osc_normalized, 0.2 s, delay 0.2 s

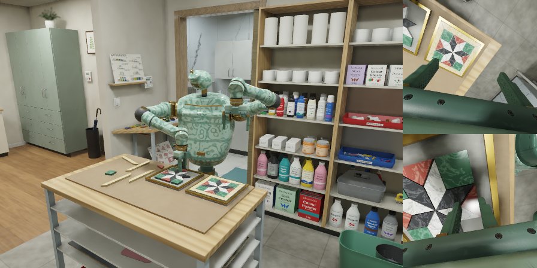R 408 -40 926, 0 0 -100, -95 30 0, 32. L 481 285 1218, 0 0 -100, 0 100 0, 110. Base. Camera 1872 508 1555, -93 -27 -26, -28 96 0

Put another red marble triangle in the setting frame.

[0.000, 0.000, 0.000, 0.000, 0.000, 0.000, 0.14, 0.000, 0.000, 0.000, 0.000, 0.000, 0.000, -1.00, 0.000, 0.000, 0.000]
